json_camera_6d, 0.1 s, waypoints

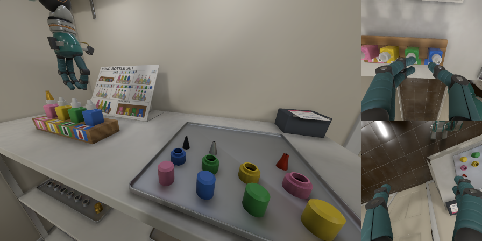R 429 -129 -117, 1 94 34, -78 -21 59, 126, tips 0 -75 146, 12 74 147, -12 74 147. L -353 -123 418, 1 94 35, 93 12 -34, 25, tips 0 22 146, 12 -20 146, -12 -21 147. Base. Head 39 20. Camera 207, 0 -94 -34
{"right": {"position": [0.429, -0.129, -0.117], "rotation": [-0.629, 0.270, -0.729, -0.777, -0.212, 0.593], "gripper": 0.126, "thumb": [0.000, -0.075, 0.146], "index": [0.012, 0.074, 0.147], "middle": [-0.012, 0.074, 0.147]}, "left": {"position": [-0.353, -0.123, 0.418], "rotation": [0.357, -0.326, 0.875, 0.934, 0.119, -0.336], "gripper": 0.025, "thumb": [0.000, 0.022, 0.146], "index": [0.012, -0.020, 0.146], "middle": [-0.012, -0.021, 0.147]}, "base": [0.000, 0.000, 0.000], "head": [0.680, 0.348]}

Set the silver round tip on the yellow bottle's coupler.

{"right": {"position": [0.428, -0.129, -0.117], "rotation": [-0.630, 0.267, -0.729, -0.777, -0.216, 0.592], "gripper": 0.126, "thumb": [0.000, -0.075, 0.146], "index": [0.012, 0.074, 0.147], "middle": [-0.012, 0.074, 0.147]}, "left": {"position": [-0.324, -0.116, 0.411], "rotation": [0.354, -0.324, 0.877, 0.935, 0.116, -0.335], "gripper": 0.025, "thumb": [0.000, 0.022, 0.146], "index": [0.012, -0.020, 0.146], "middle": [-0.012, -0.020, 0.146]}, "base": [0.000, 0.000, 0.000], "head": [0.679, 0.348]}
